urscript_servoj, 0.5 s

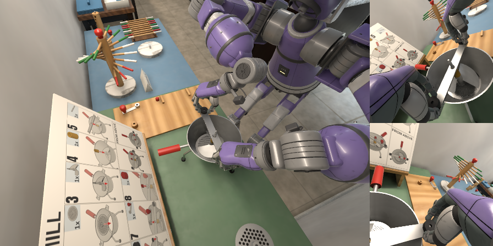R joints 145 12 -107 97 -93 104 -40, 518 -42 958, 1 1 -100, 48 -88 0, 20, tips 14 29 124, 24 63 126, 7 64 125, -10 41 57. L joints 125 47 -83 83 106 -65 -27, 601 158 959, 0 0 -100, -49 87 0, 20, tips 15 -29 124, 24 -64 126, 6 -63 125, -10 -42 57. Torso joints 337. Base. Camera 823 220 1448, -35 -44 -83, -78 63 0
servoj([2.5323, 0.2103, -1.8702, 1.6888, -1.6186, 1.8231, -0.6974]) # right
rq_move(202) # right
set_thumb([0.014, 0.029, 0.124]) # right
set_index([0.024, 0.063, 0.126]) # right
set_middle([0.007, 0.064, 0.125]) # right
set_ring([-0.010, 0.041, 0.057]) # right
servoj([2.1748, 0.8157, -1.4549, 1.4446, 1.8554, -1.1326, -0.4714]) # left
rq_move(202) # left
set_thumb([0.015, -0.029, 0.124]) # left
set_index([0.024, -0.064, 0.126]) # left
set_middle([0.006, -0.063, 0.125]) # left
set_ring([-0.010, -0.042, 0.057]) # left
set_torso([0.337])
set_base([0.000, 0.000, 0.0000])

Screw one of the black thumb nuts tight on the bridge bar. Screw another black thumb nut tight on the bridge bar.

servoj([2.5439, 0.0988, -1.9448, 1.4612, -1.3881, 1.8968, -0.4396]) # right
rq_move(241) # right
set_thumb([0.017, 0.041, 0.121]) # right
set_index([0.023, 0.058, 0.124]) # right
set_middle([0.006, 0.058, 0.123]) # right
set_ring([-0.010, 0.042, 0.056]) # right
servoj([2.1400, 0.6974, -1.3874, 1.1947, 2.0356, -1.3681, -0.9796]) # left
rq_move(241) # left
set_thumb([0.016, -0.039, 0.122]) # left
set_index([0.023, -0.058, 0.124]) # left
set_middle([0.006, -0.059, 0.123]) # left
set_base([0.000, 0.000, 0.0001])
